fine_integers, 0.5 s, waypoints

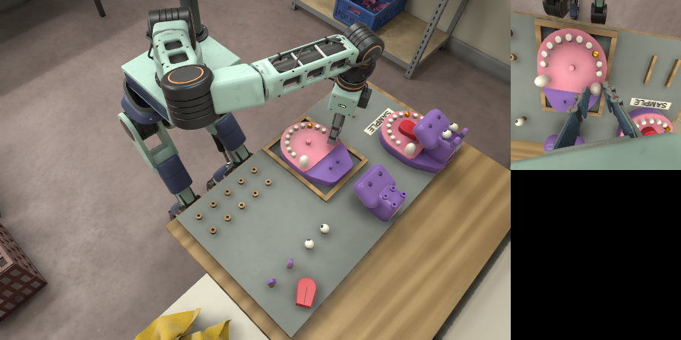R 456 161 79, 0 0 -100, -39 92 0, 30. Base. Camera 741 -418 865, -38 38 -85, 70 71 0
45599,16105,7932,6310,-30734,-4,3041,0,0,0

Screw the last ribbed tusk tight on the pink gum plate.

45578,16162,7899,-9669,-29862,-20,1253,-8,-13,-1
